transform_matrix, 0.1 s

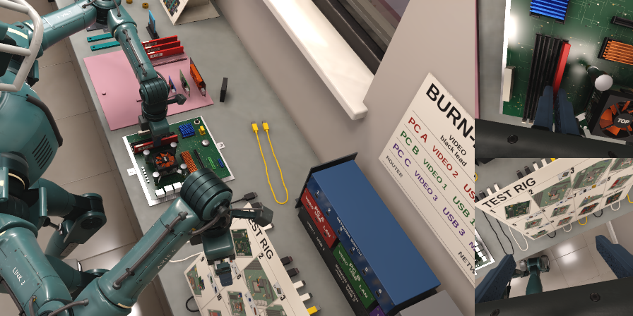R 446 -401 363, 18 -1 -98, -4 -100 0, 110. L 402 120 47, 0 0 -100, 17 -99 0, 5. Base. Camera 296 -757 1170, 23 55 -80, 96 -25 11
right matrix: 0.984 -0.035 0.175 0.446 -0.034 -0.999 -0.009 -0.401 0.175 0.003 -0.985 0.363; gripper: 0.110
left matrix: 0.986 0.168 -0.002 0.402 0.168 -0.986 0.001 0.120 -0.002 -0.001 -1.000 0.047; gripper: 0.005
base: 0.000 0.000 0.000

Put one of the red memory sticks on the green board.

right matrix: 0.984 -0.035 0.175 0.446 -0.034 -0.999 -0.009 -0.401 0.175 0.003 -0.985 0.362
left matrix: 0.986 0.167 -0.001 0.402 0.167 -0.986 0.001 0.120 -0.001 -0.001 -1.000 0.047; gripper: 0.015
